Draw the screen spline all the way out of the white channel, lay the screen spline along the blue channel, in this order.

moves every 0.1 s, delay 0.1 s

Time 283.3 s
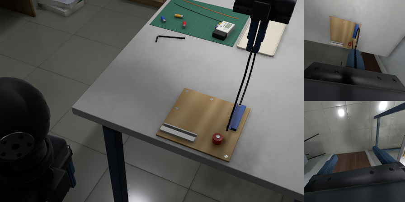C546 R461623314500600500533500594110e345587266 L553617407494599488590500457003e481588514

hold
hold
hold
hold
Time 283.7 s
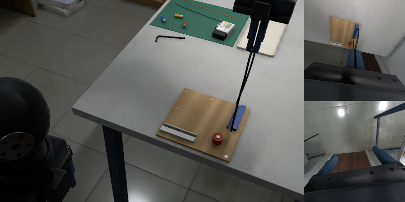C546 R461623314500600500533500594110e345587266 L553617407494599488590500457003e481588514

hold
hold
hold
hold
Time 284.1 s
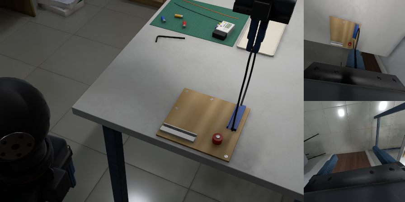C546 R461623314500600500533500594110e345587266 L553617407494599488590500457003e481588514

hold
hold
L500499500
L500500499
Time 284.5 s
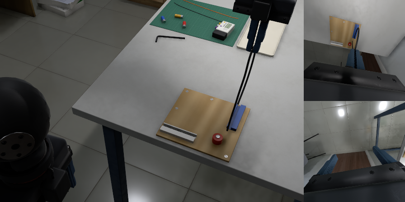C546 R461623314500600500533500594110e345587266 L553617407494599488590500457003e481588513

L500501498
L501501498
L501502498
L500503499
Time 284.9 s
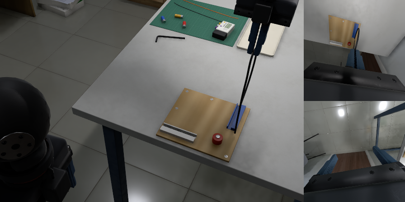C546 R461623314500600500533500594110e345587266 L554618406494599488590500457003e481589512

L500503500
L500504501
L501505506
L503506513
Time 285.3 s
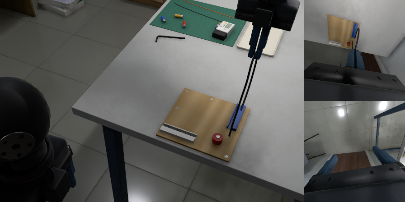C546 R461623314500600500533500594110e345587267 L555621406494599488590500457003e481590512

L506507521
L509509527
L511512532e501509510
L511516534e501510512
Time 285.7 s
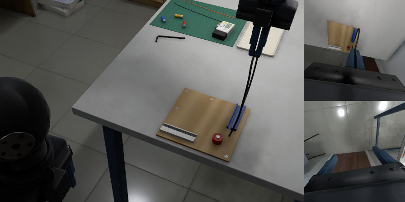C546 R461623314500600500533500594110e345587266 L558625415494599488590500457003e481593520

L511521534e500514513
L511526535e501518512
L511530533e499520513
L510532530500501500500e500519509
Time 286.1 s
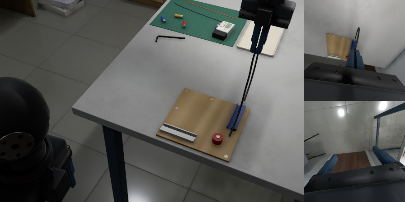C546 R461623314500600500533500594110e345587266 L562634428494599488590500457003e481597528

L509536525500502500500e501521503
L508536520500504500500e501522499
L506537516500506500500e501521497
L504534511500506500500
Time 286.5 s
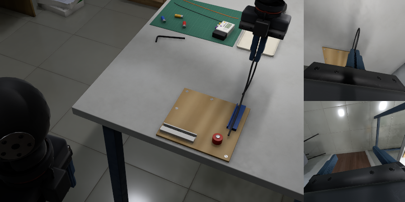C546 R461623314500600500533500594110e345587266 L567650439493599488589500454003e480605535

L502536508500506500500
L501530505499505500500
L500525503500504500500
L499519502500503499500
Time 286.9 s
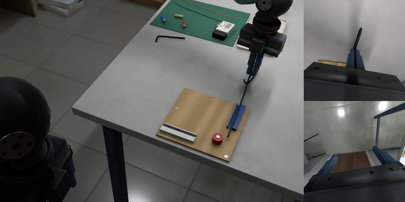C546 R462623314500600500533500594110e345587266 L569665442492599488584500446003e479612536

L498513501500502499500
L499507501500501500500
hold
hold
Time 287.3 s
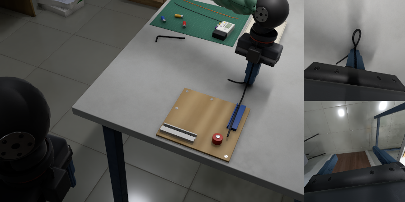C546 R461623314500600500533500594110e345587266 L568672442492599489582500443003e479615535

L499499501
hold
L499499501499501500519
hold
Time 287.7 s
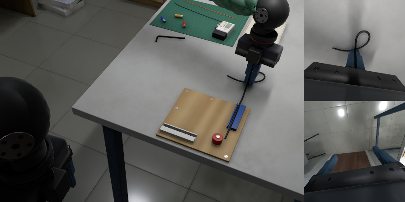C546 R461623314500600500533500594110e345587266 L568672442492599489582500443003e479616535

L499499501500500500500
hold
L500498501e503499487
L500494501
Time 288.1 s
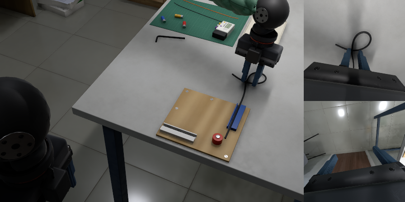C546 R461623314500600500533500594110e345586266 L568672442492599489582500443022e479615535

L499487501
L499477501
L499467501
L499459501
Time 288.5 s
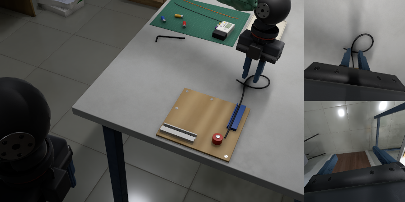C546 R462623314500600500533500594110e345586266 L569665442492599489582500443022e479611536

L499457501e503483488
L499458501e503482486
L499464501e502486487
L499474501
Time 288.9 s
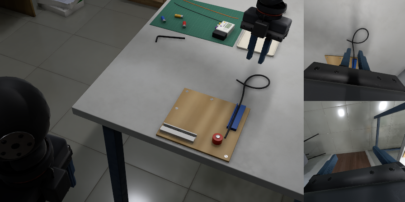C546 R461623314500600500533500594110e345587266 L569650442492599488582500443022e480604535

L499483501
L499495502
hold
hold
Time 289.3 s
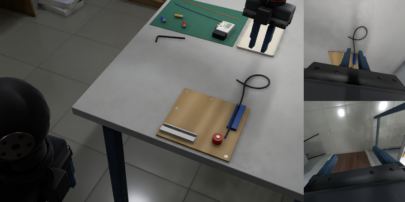C546 R461623314500600500533500594110e345586266 L568642442492599489582500443022e480601535

hold
hold
hold
hold
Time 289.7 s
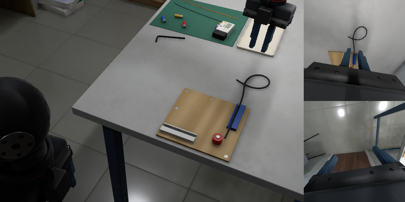C546 R461623314500600500533500594110e345586266 L569642442492599489582500443022e480601535

hold
hold
hold
hold
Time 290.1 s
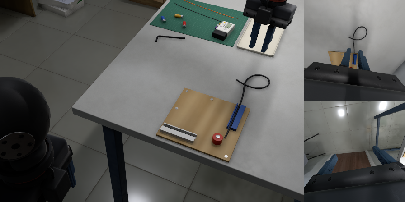C546 R461623314500600500533500594110e345586266 L569642442492599489582500443022e480601535

done
